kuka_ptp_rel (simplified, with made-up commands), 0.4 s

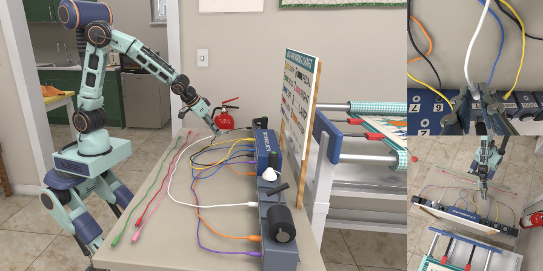R joints 3 13 29 119 22 17 -40, 512 268 131, 43 41 -80, -69 72 0, 14. Torso joints 233. Base. Camera 918 -838 548, -37 86 -35, 92 39 0

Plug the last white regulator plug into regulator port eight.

PTP_REL {A1 -9.67, A2 1.71, A3 -17.59, A4 -6.50, A5 -13.30, A6 1.60, A7 23.76}
GRIP(0.0)
